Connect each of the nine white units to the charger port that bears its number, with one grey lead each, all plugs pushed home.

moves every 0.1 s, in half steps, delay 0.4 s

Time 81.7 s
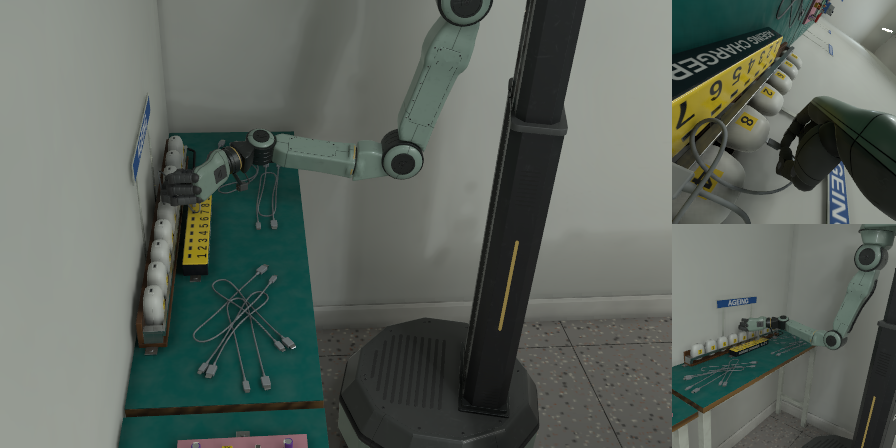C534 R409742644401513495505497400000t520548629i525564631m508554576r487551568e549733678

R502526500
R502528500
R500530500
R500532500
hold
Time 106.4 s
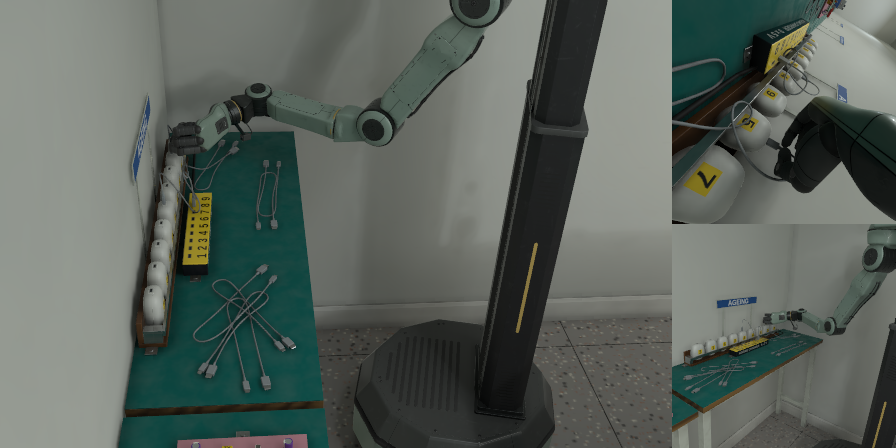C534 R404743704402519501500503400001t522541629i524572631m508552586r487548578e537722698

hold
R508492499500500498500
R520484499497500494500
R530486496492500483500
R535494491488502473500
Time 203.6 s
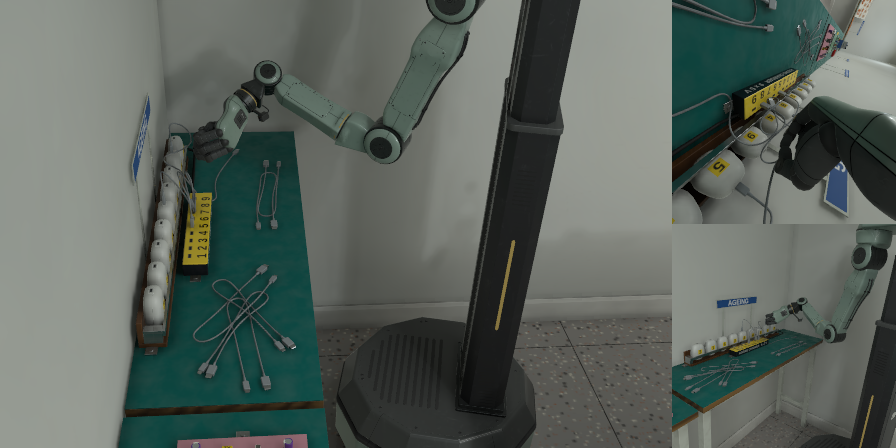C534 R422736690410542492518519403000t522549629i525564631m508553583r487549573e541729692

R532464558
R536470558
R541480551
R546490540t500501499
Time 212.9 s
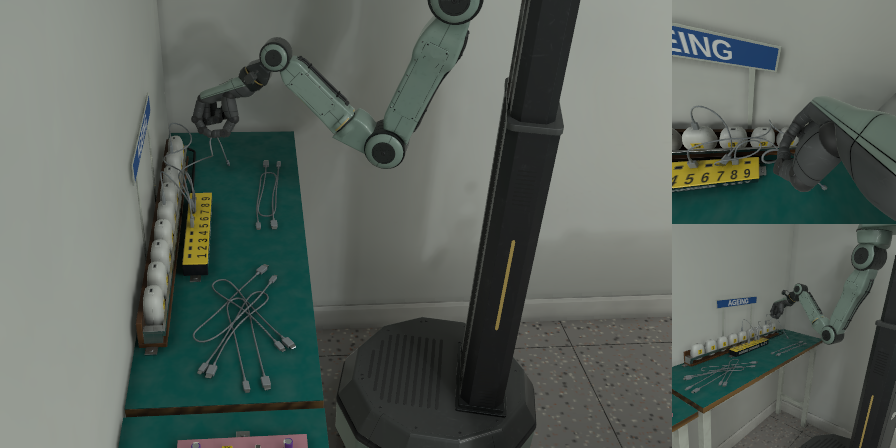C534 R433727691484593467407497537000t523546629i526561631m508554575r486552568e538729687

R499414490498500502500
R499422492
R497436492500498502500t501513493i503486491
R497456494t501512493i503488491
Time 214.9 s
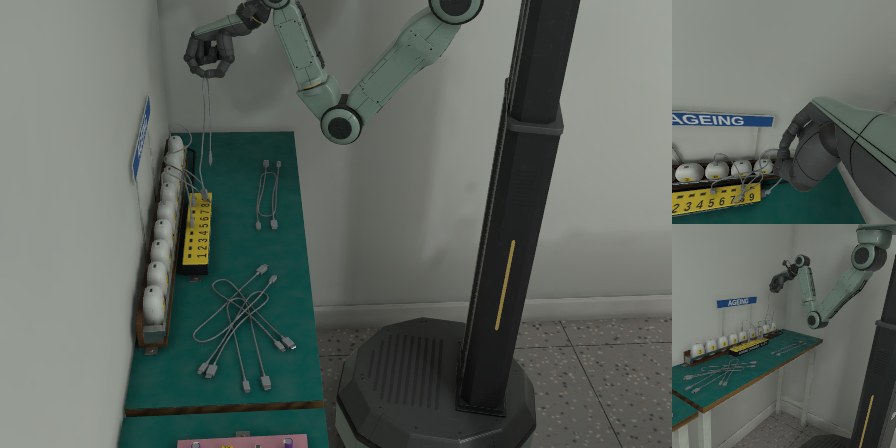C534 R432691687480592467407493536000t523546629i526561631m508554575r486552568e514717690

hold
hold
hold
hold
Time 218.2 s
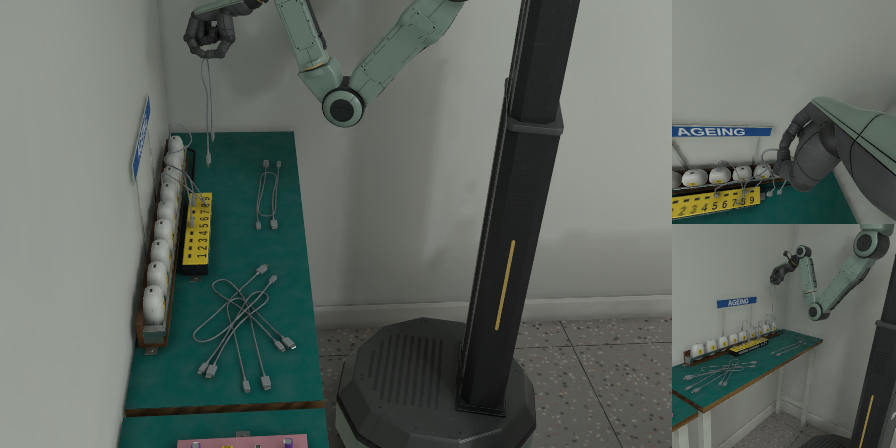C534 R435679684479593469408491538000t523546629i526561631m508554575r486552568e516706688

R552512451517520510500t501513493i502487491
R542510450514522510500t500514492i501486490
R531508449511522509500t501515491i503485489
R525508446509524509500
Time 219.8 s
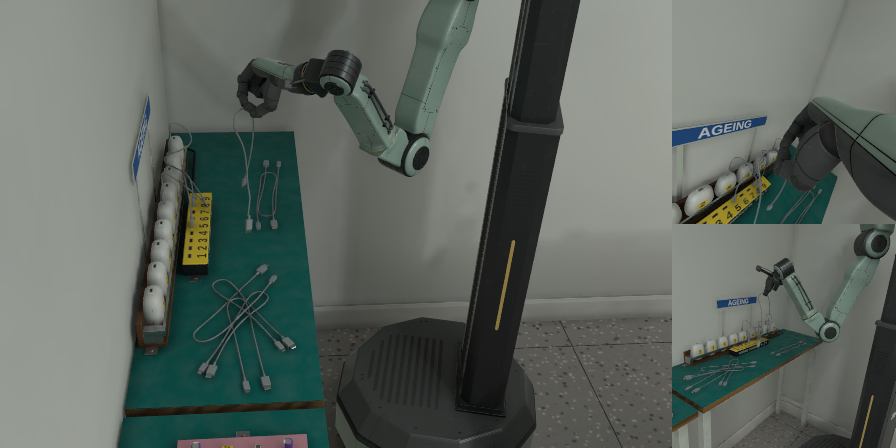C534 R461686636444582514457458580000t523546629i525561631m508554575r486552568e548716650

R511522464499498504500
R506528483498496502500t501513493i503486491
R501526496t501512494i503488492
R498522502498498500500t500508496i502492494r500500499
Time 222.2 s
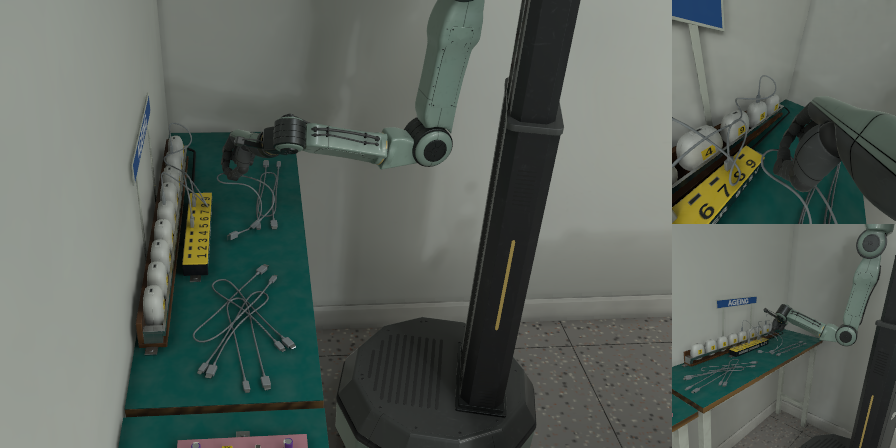C534 R441759686455589502470482594000t523546629i525561631m508554575r486552568e563722677

R495518511t501510494i502491493m500500503r501498502
R499504504t500501498i500503497m500499507r501497508
Rt500494500i499511499m500499507r500498507
Rt499492501i498512500m499499511r500498508
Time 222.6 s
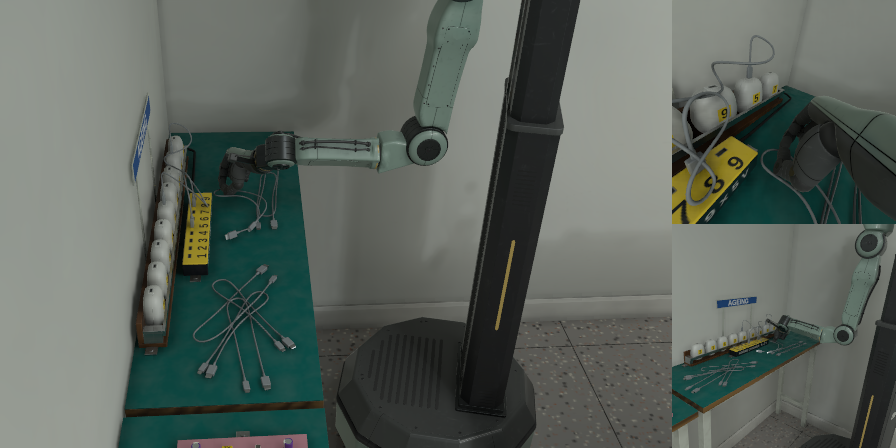C534 R438773695456590502471484594000t523546629i525561631m508554575r486552568e561722677

R500500500500500498500t499493501r500499506
Ri500503500m500500505
hold
R500498498i500499500
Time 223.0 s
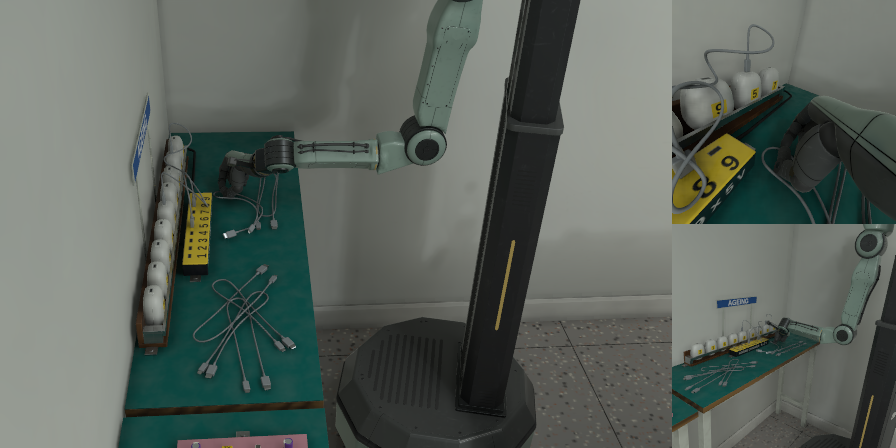C534 R438774695455590502471484594000t523544628i525568630m508553583r486549575e561722678

R500492498
R500484500
R500474500
R498468500
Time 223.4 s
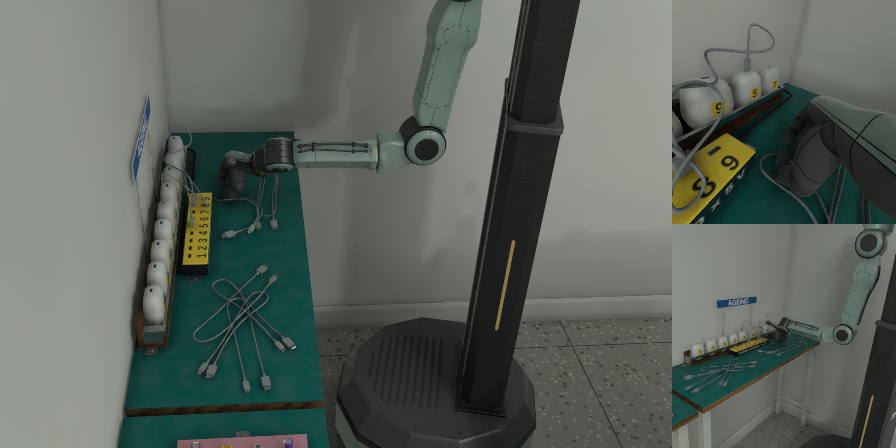C534 R438774695456590502471484594005t522539629i524574630m508552589r487548580e561722678

R500478500
hold
hold
hold
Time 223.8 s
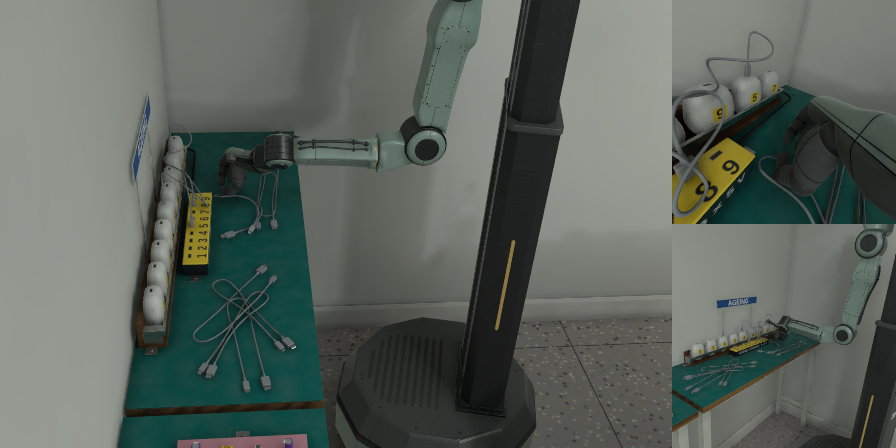C534 R438769695456590502471484594004t522539629i524573631m508552589r487548580e561722678

hold
R505482489498496498500
R513462474497492496500
R525450446495488495500
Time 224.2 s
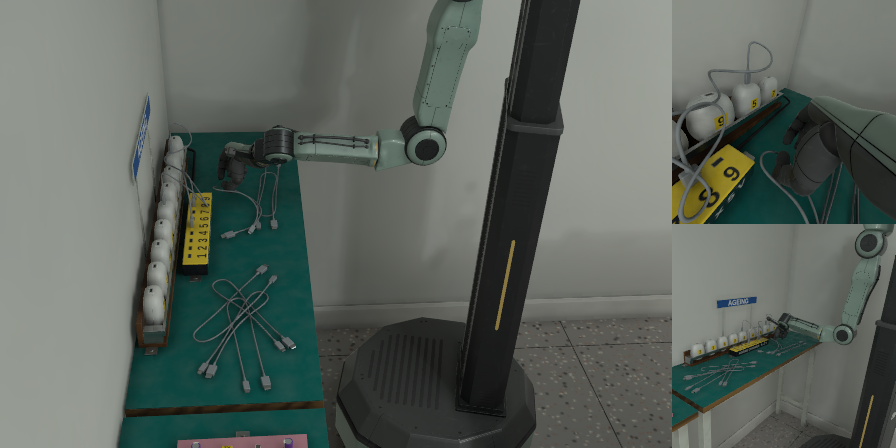C534 R438768695456590502471484594004t522539629i524573631m508552589r487548580e561722678

R538442420493486493500
R542444405493484491500
R543454399491482491500
R540464396491482491500
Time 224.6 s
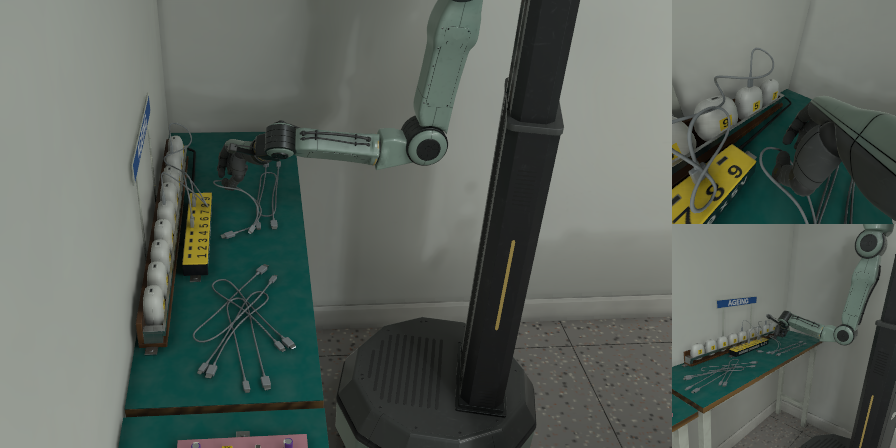C534 R440762691458591499467486593004t522539629i524573631m508552589r487548580e564722678

R537476398491482491500
R521496420491484491500
R507512449493488493500
R501512476
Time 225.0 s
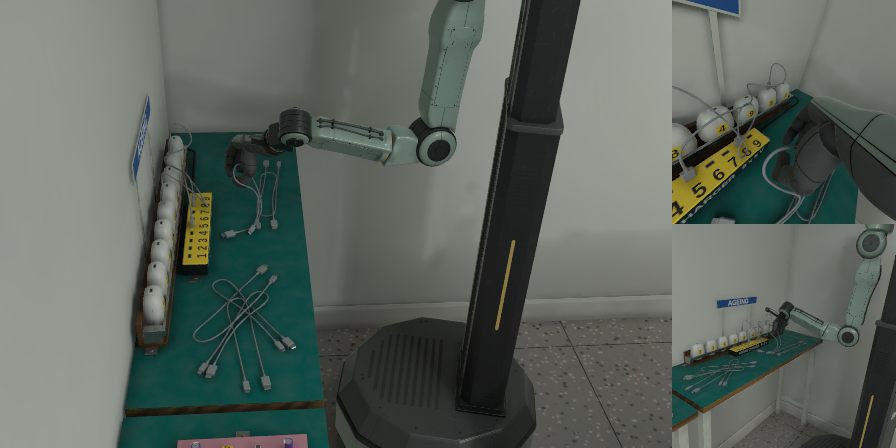C534 R450751669464592489455493589004t522539629i524573631m508552589r487548580e567723677

R501506494498496498500
hold
hold
hold
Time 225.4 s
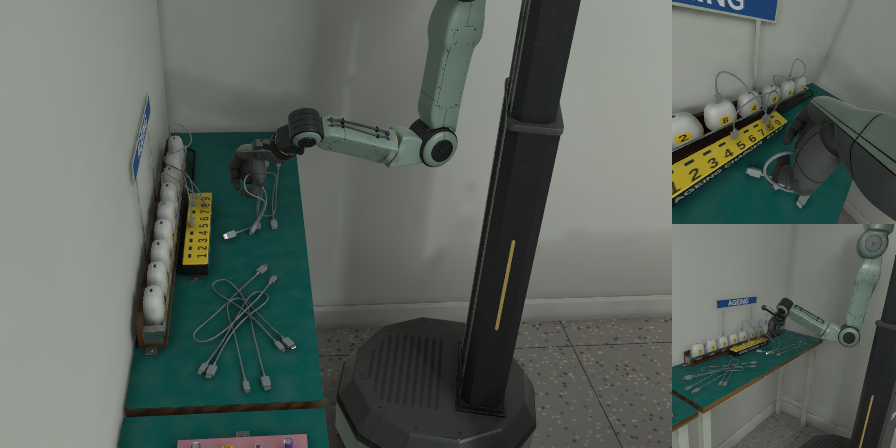C534 R454750654470593481446500584004t522539629i524573631m508552589r487548580e566722676

R498506500e498506500
R498522500e498522500
R500536500e500536500
R500544500e502542500
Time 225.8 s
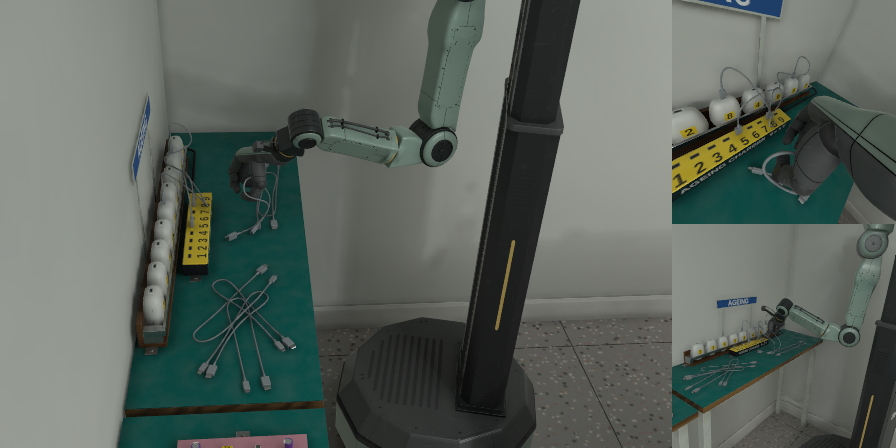C534 R454751654470593480445501584004t522539629i524573631m508552589r487548580e566723676

R500544500e500542500
R500536500e498542500
R500520500e498528498
hold
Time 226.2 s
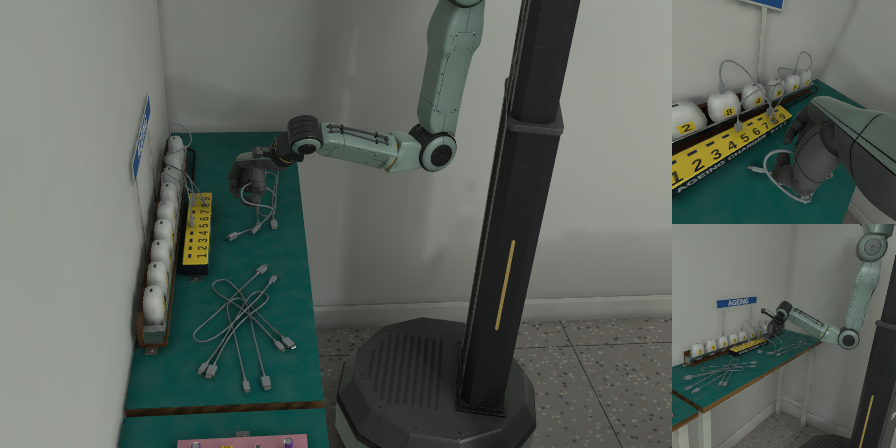C534 R454757654471593480445501584004t522539629i524573631m508552589r487548580e566729676

hold
hold
hold
R500504500
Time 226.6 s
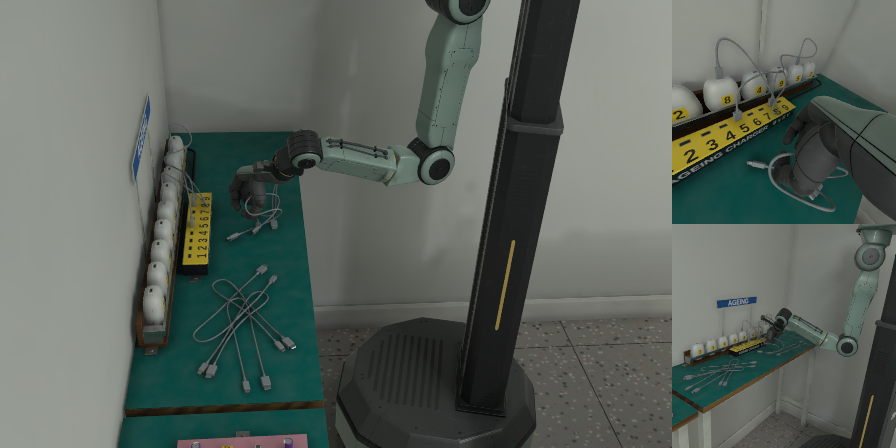C534 R454763653470593480445501584004t522539629i524573631m508552589r487548580e566735676

R500516500
R500526500
R500522500
R500512500
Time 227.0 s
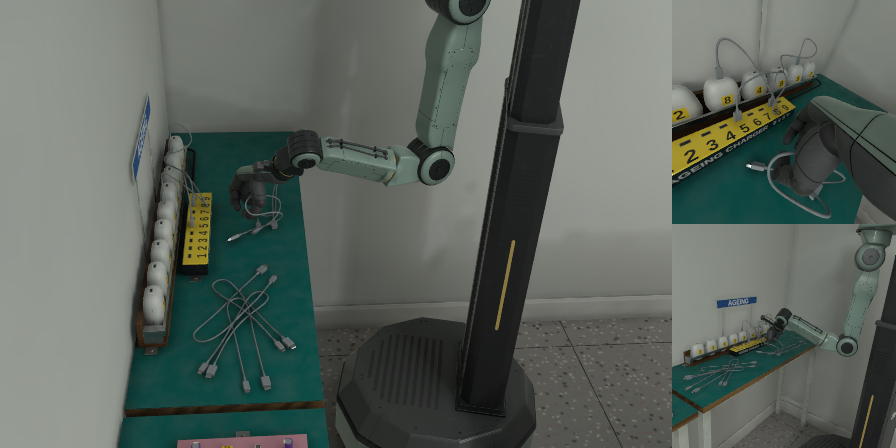C534 R454763653471593480445501584004t522539629i524573631m508552589r487548580e566735676

R500506500
hold
hold
hold
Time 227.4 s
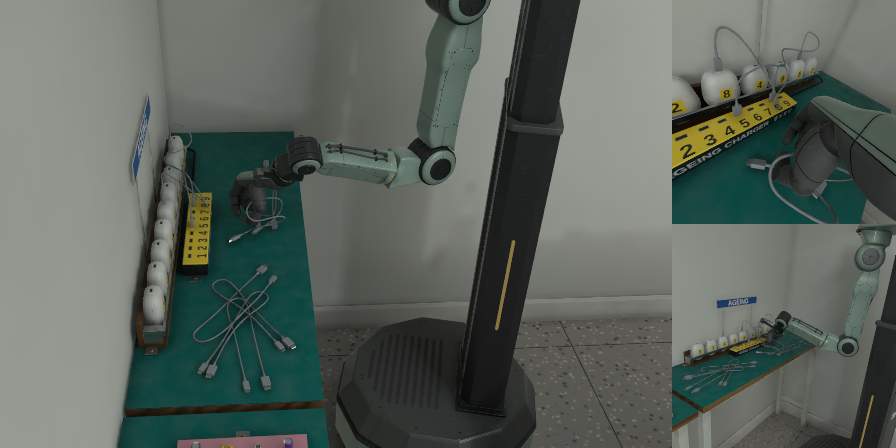C534 R454768653471593480445501584004t522539629i524573631m508552589r487548580e567735677

hold
hold
hold
hold
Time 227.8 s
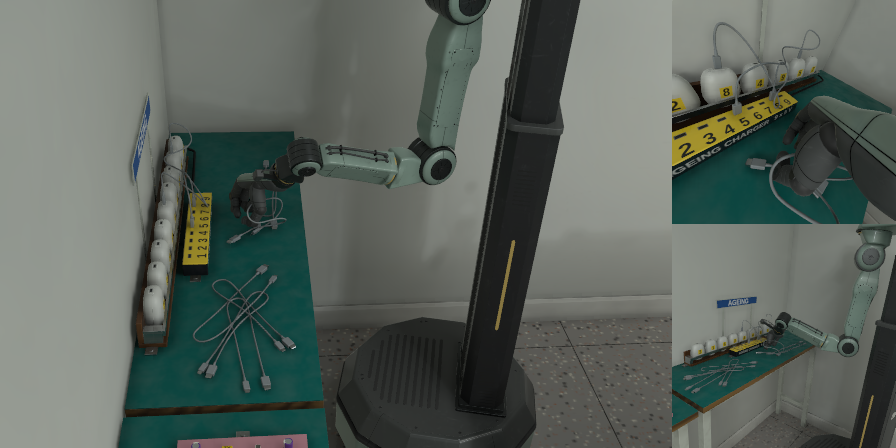C534 R454768653471593480445501584004t522539629i524573631m508552589r487548580e567735677

hold
hold
hold
hold
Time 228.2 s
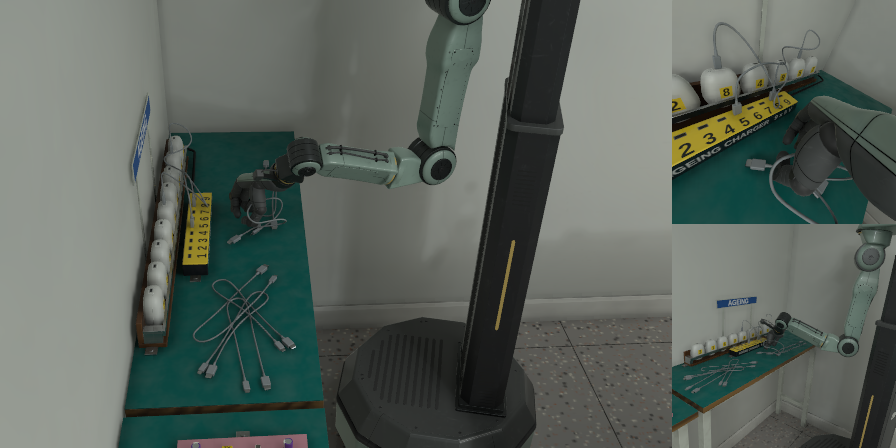C534 R454768653471593480445501584004t522539629i524573631m508552589r487548580e567735677

R498496516500502500500
R497492537
R494488561500506500500
R493486580500512500500
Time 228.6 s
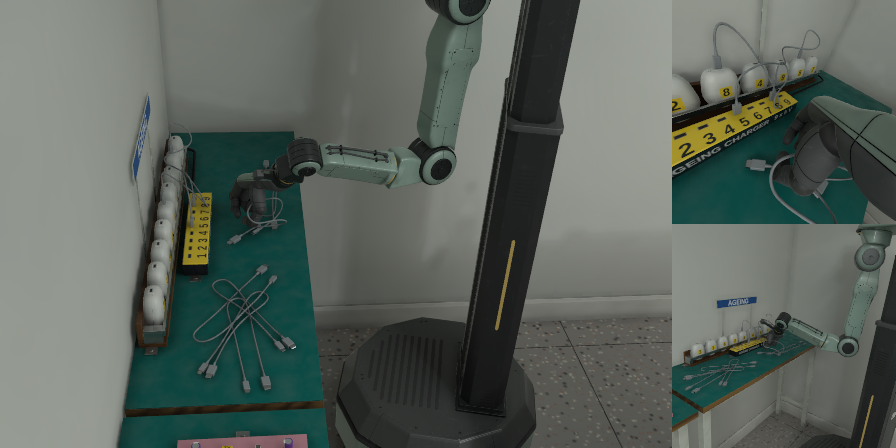C534 R454768653471593480445501584004t522539629i524573631m508552589r487548580e567735677

R492488588500518500500
R492492590502522500500
R492496590502524500500
R492498590502528500500
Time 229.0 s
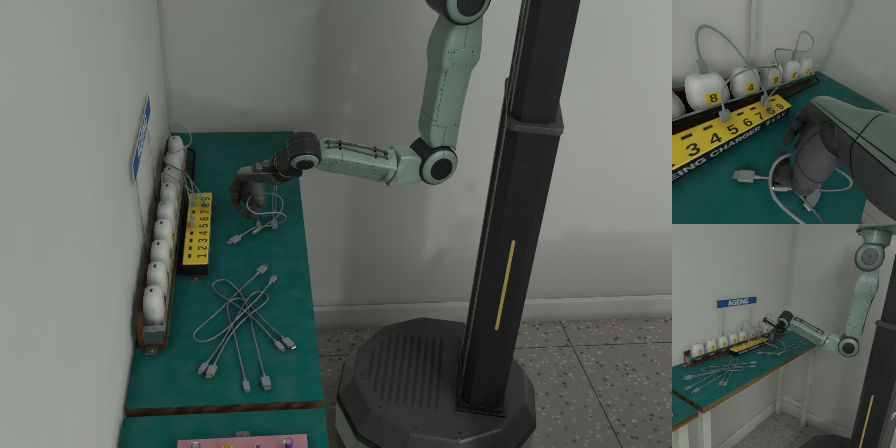C534 R453766664470593481448501586004t522539629i524573631m508552589r487548580e568735678

R492498588502530502500
R490498588502528502500
R490498590502526500500
R490496590502526500500
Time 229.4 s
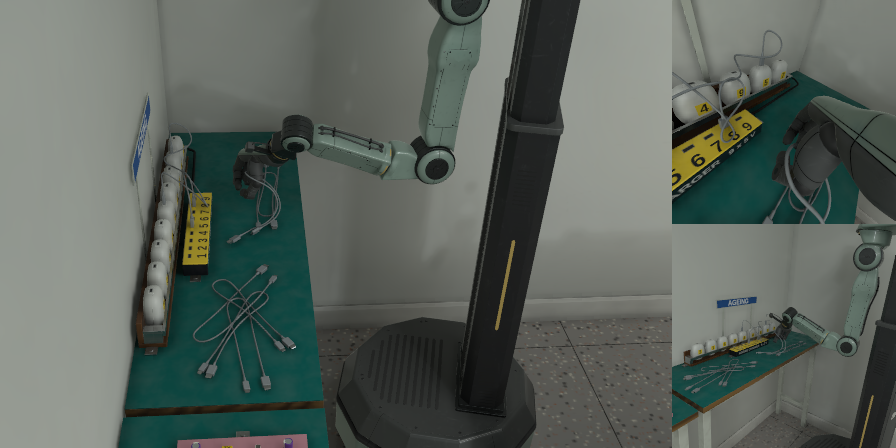C534 R451765684467593486463501593004t522539629i524573631m508552589r487548580e566735678

R490496590502522500500
R490498588500516500500
R490500590500510500500
R490500590502506500500
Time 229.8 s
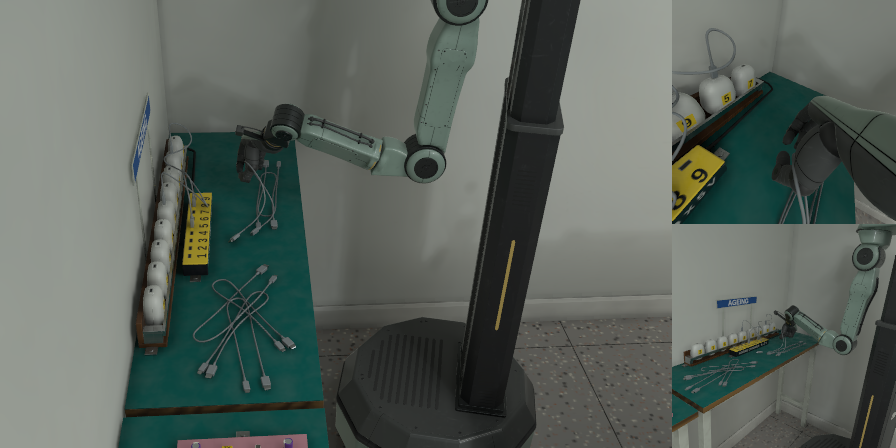C534 R449764707465593494486501599004t522539629i524573631m508552589r487548580e560735679

R490502590
R490506590
R490506590
R490504590
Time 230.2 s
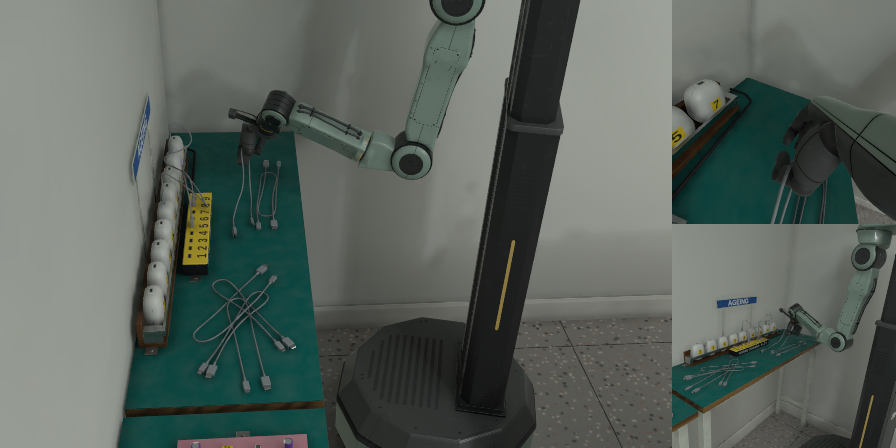C534 R447764725465593496494501600004t522539629i524573631m508552589r487548580e554734682

R491504582
R492504572
R493504553
R496502533t501498500i500502500
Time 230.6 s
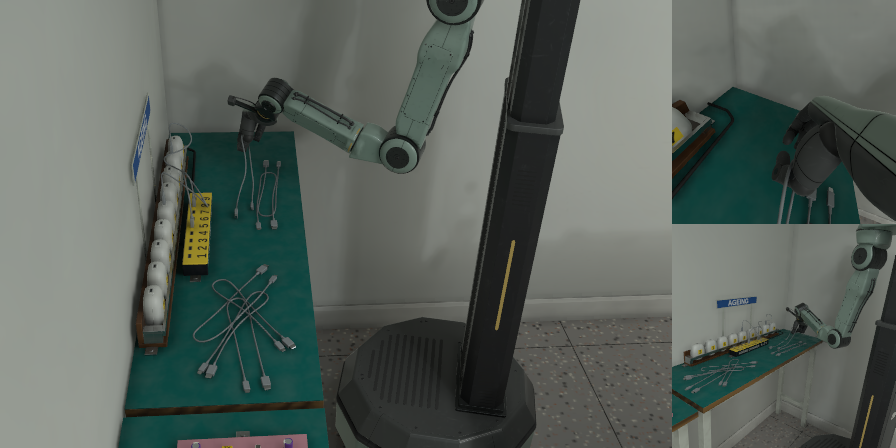C534 R445765745465594497494501600004t522539629i524573631m508552589r487548580e548732688

R498500514t500495500i499506500
R499498504t500491502i499509500
Rt500490502i499510500
Rt500489501i499510500
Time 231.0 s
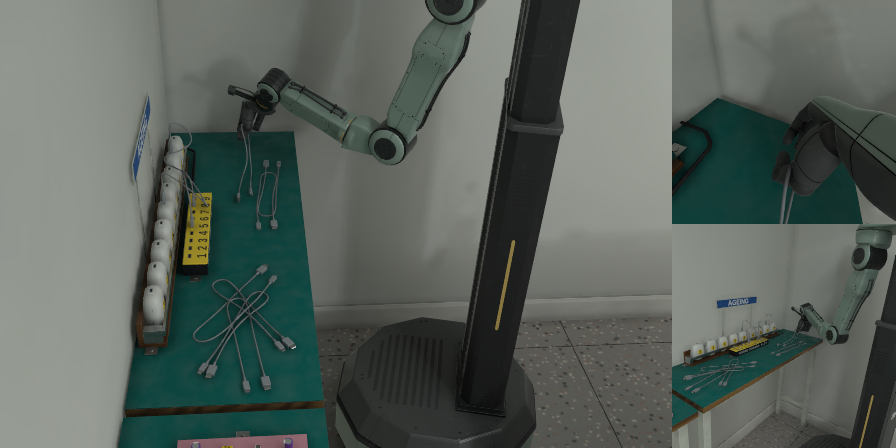C534 R443766760465594497494501600005t522539629i524574631m508552589r487548580e544731693

Rt499490503i498510504
Ri498507505
Rt499496503
R500498498t499498501i500501501
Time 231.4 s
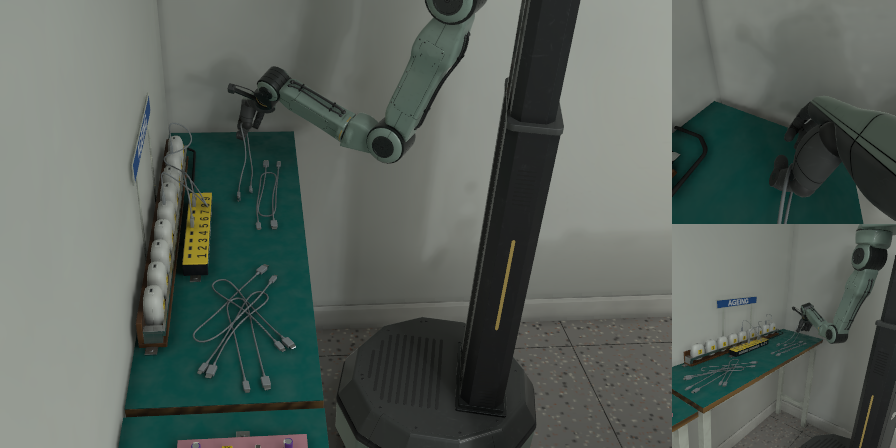C534 R443766761465593498494501600023t522527630i523586631m508552589r487548580e544731693

R501492494
R501480490
R500458488
R502438486
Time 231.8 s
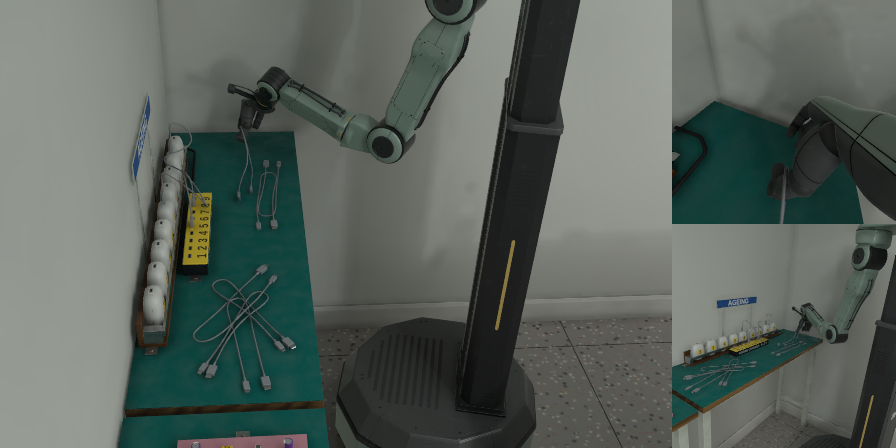C534 R443766761465593498494500600033t521520634i521593635m508552589r487548580e544731693

R502428486
R500428486
R499442490
R499460494
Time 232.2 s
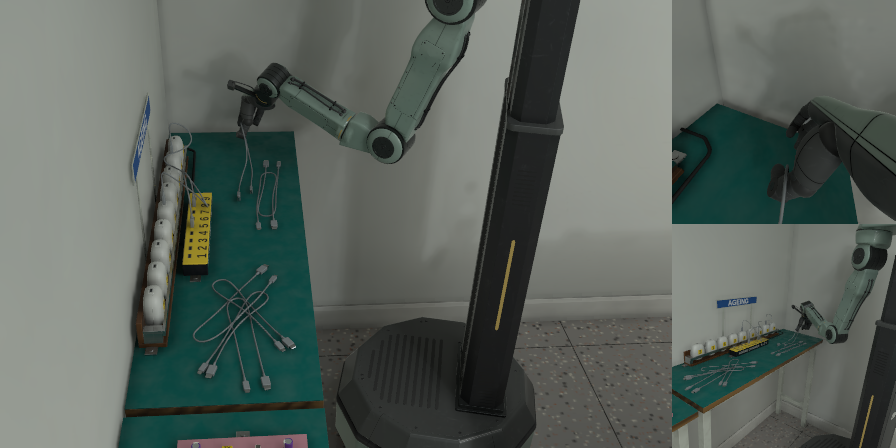C534 R443759759464593498495500600033t520520633i521593635m508552589r487548580e543730693

R500482498
R500496500
hold
hold
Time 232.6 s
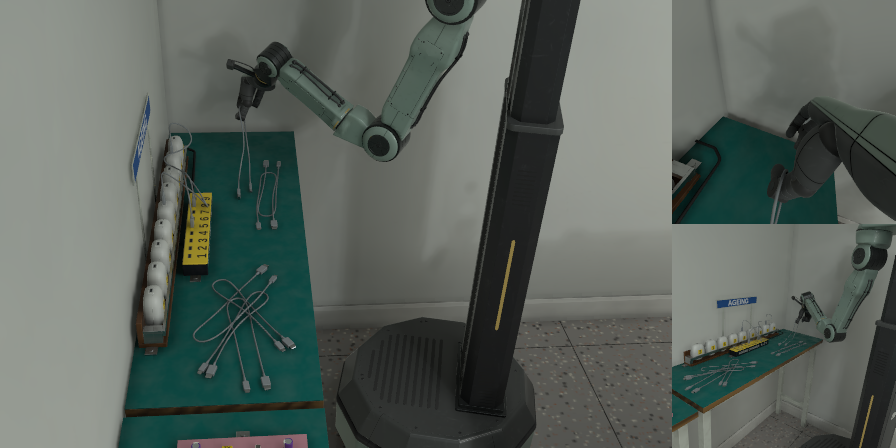C534 R443745756464593498495500600034t520520633i521593635m508552589r487548580e540729694

R500512502t499497506i499503505
R499524506t499494511i499505510
R499532508t499493513i499507513
R499536508t500491509i499510509
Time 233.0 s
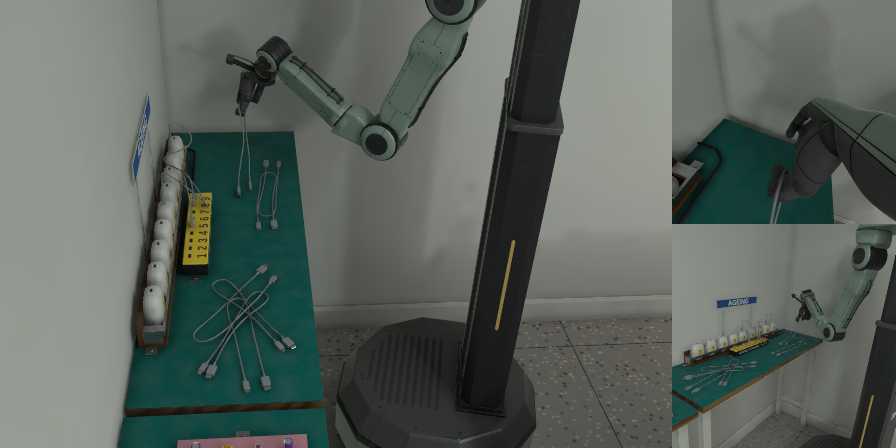C534 R443743756465593498494500600034t520520633i521593635m508552589r487548580e540729694

R499538508t501490504i500510504
R499536510t503489501i500510500
R501536510t503488500i501510500
R501536510t500488500i500511500
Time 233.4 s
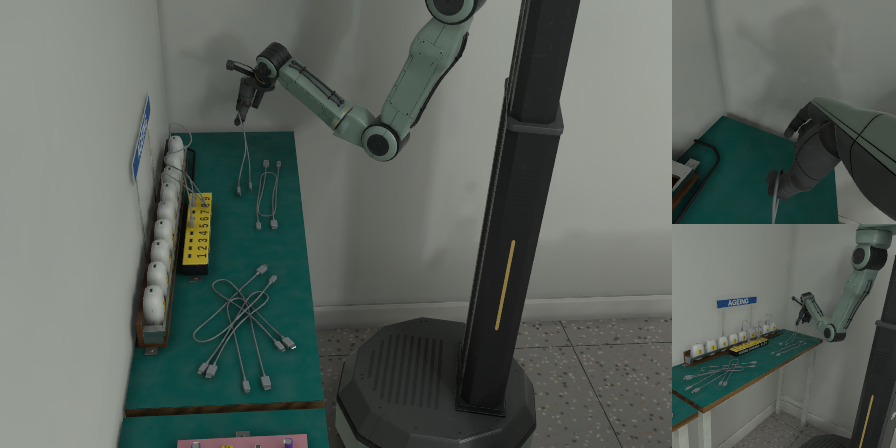C534 R443751758465594497494501600050t519509648i519605650m508552589r487548580e541730694

R499534508t497489499i500510499
R499530506t497491499i500507499
R501522504t499495499
R501514504
